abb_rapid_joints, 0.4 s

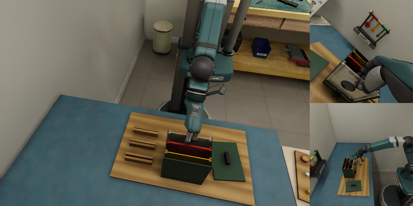R joints 5 18 95 28 -2, 662 -40 169, 4 -3 -100, 100 -6 4, 9, tips 15 35 124, 23 59 125, 6 59 124. Torso joints 528. Base. Camera 1033 -119 757, -64 -9 -76, -17 99 3
MoveAbsJ [5.1,17.8,94.6,28.0,-2.1], vmax, fine, tool0;
g_MoveTo 9.0;
Set_thumb [15.4,34.9,123.7];
Set_index [23.5,59.2,125.2];
Set_middle [6.2,58.7,124.5];
Set_torso [527.6];
Set_base [0.0,0.0,0.0];

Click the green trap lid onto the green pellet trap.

MoveAbsJ [3.4,15.7,90.7,34.2,-6.6], vmax, fine, tool0;
g_MoveTo 48.9;
Set_thumb [15.4,14.9,123.8];
Set_index [23.5,78.0,125.4];
Set_middle [6.2,78.4,125.0];
Set_base [0.2,0.0,0.0];
